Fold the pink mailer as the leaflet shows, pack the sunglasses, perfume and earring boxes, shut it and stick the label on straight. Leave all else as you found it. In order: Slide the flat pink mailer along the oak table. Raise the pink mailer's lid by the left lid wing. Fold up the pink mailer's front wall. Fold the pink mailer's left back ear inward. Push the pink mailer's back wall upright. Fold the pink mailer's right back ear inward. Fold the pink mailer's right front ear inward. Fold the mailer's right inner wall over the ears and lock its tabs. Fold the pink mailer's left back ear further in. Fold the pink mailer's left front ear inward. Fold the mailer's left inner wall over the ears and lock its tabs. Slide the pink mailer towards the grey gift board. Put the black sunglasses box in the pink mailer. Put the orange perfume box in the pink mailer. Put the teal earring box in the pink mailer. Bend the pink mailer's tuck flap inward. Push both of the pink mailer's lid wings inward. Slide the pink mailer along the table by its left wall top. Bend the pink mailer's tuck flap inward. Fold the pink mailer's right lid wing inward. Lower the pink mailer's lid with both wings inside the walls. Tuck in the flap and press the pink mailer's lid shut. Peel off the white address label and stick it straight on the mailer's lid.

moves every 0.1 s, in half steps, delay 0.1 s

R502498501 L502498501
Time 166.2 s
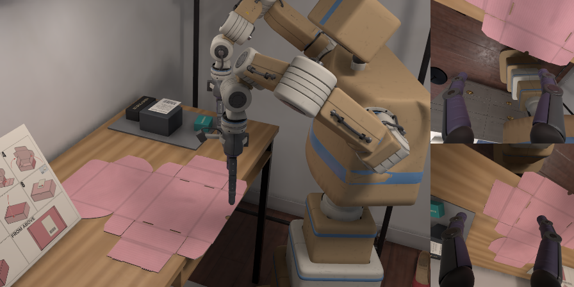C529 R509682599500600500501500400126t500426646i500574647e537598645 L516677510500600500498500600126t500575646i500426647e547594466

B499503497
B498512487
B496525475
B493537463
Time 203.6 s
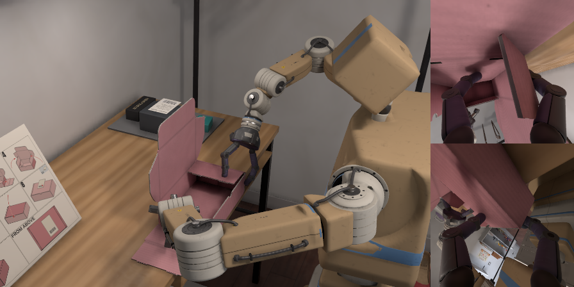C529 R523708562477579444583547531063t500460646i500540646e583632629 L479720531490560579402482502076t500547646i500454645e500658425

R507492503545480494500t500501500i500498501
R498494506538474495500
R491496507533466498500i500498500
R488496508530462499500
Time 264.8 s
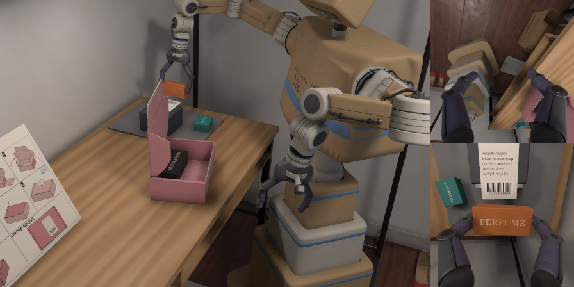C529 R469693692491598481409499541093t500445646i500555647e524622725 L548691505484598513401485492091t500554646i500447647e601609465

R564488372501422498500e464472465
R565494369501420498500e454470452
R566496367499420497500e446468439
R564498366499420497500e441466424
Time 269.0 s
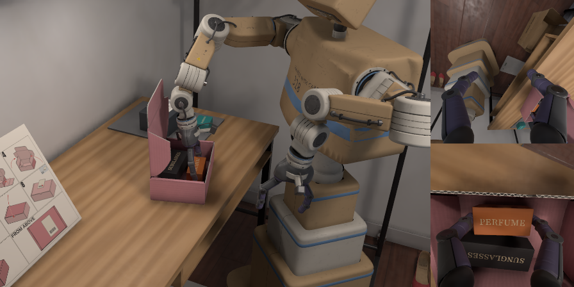C529 R493716588521598498490500400098t500443646i500558647e502622635 L548691505484598514402485492091t500554646i500447647e601609465

R507438505i500507500
R508412514501500503500t500497500i500503500
R509400533500502504500i500499500
R507426576502502507500e490438576
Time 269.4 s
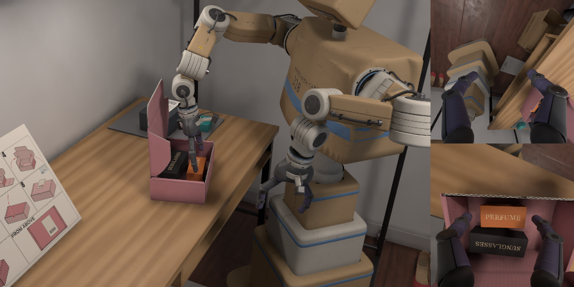C529 R494705589520598498490500401111t500436646i500564647e502615638 L548691505484598514401485492091t500554646i500447647e601609465

R504460617504504512500e485454608
R503484638504504517500e487472624
R503496643504504519500e497482625
R503502643504506519500e507490622
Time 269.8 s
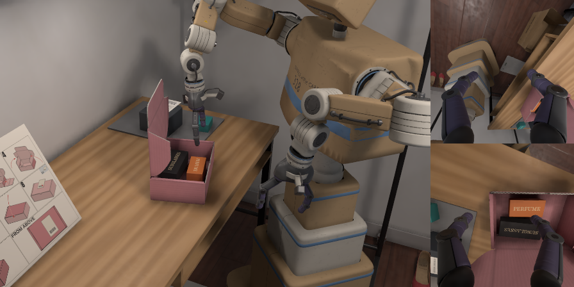C529 R494695613508600499487500401108t500437646i500562647e500604667 L548691505484598514401485492091t500554646i500447647e601609465

R506506635504506517500e514498615
R506512631504504517500e521504609
R506518629505504519500
R509520623505506519500
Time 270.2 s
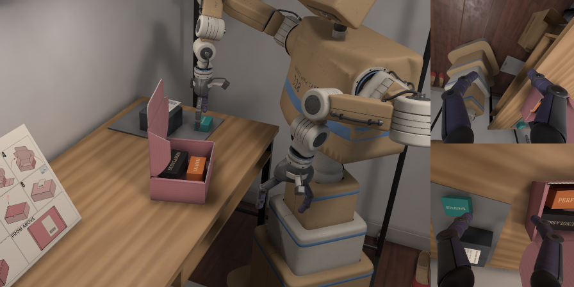C529 R495696638496600500484499401108t500437646i500562647e503604687 L548691505484598514402485492091t500554646i500447647e602609465

R508520619505506519500
R508518602504504517500
R507514578504502512500
R505506543503502508500
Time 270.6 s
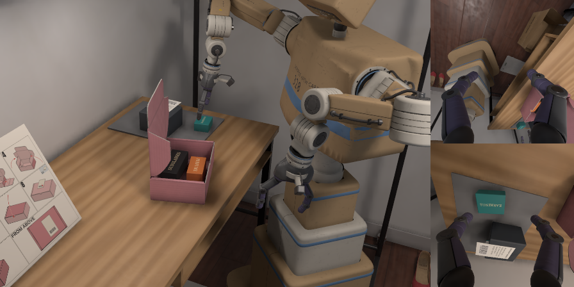C529 R496701662483598503481499402108t500437646i500562647e511610708 L548691505484598514401485492091t500554646i500447647e601609465

R502500516
hold
hold
hold
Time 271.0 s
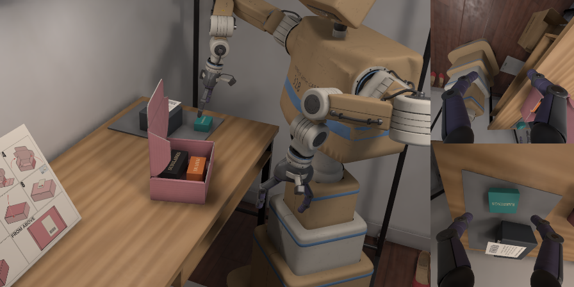C529 R496702668479598504480500402108t500437646i500562647e514612713 L548691505484598513401485492091t500554646i500447647e601609465

hold
hold
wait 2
R501518498t500512500i500490500
R501540496
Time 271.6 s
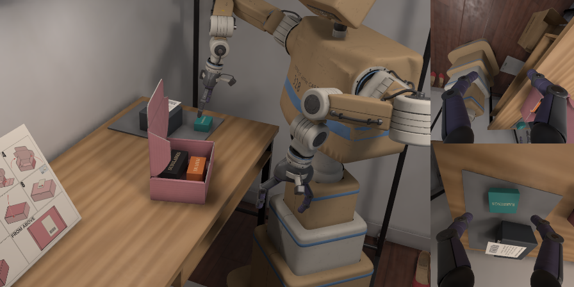C529 R496703668479598504480500402104t500439646i500560647e513613712 L548691505484598513402485492091t500554646i500447647e601609465

R503552499i500490499
R502552501t500505499i500490499 L502498501
R502548501t500503500i500489500
R503542499t500504500i500488500
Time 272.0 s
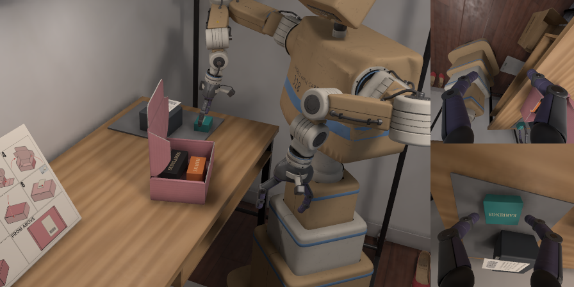C529 R496714667480598505480500402082t500450646i500548646e510618710 L548691505484598513401485492091t500554646i500447647e601609465

R504524501t500507500i500490500
R502506501t500508500i500495500
Rt500508500i500502500
Rt500501500i500492499
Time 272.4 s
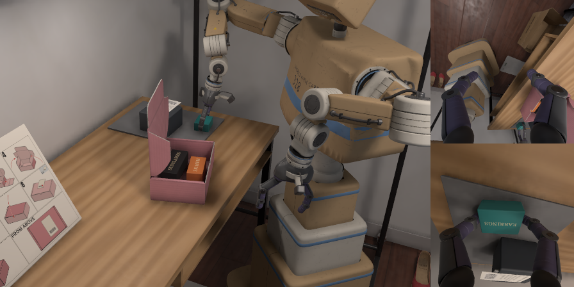C529 R496718667480598504480500402067t500456646i500540647e509622709 L548691505484598513402485492091t500554646i500447647e601609465

Rt500510499i500475495
R502498501t500520497i500460488
Rt500525495i500461487
Rt500528494i500462487
